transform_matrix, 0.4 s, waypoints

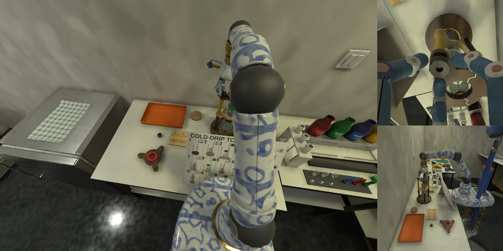R 568 67 326, 0 1 -100, 65 -76 -1, 36, tips 0 -26 147, 22 13 146, -23 13 146. Base. Head 8 53. Camera 14 161 773, 59 8 -80, 14 -99 0
matrix: 0.760 0.650 -0.002 0.568 0.650 -0.760 0.006 0.067 0.002 -0.006 -1.000 0.326; gripper: 0.036; thumb: 0.000 -0.026 0.147; index: 0.022 0.013 0.146; middle: -0.023 0.013 0.146
base: 0.000 0.000 0.000
head: 0.140 0.927

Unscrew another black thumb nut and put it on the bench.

matrix: 0.978 -0.208 0.004 0.568 -0.208 -0.978 0.005 0.067 0.002 -0.006 -1.000 0.326; thumb: 0.000 -0.025 0.146; index: 0.021 0.012 0.146; middle: -0.022 0.013 0.147
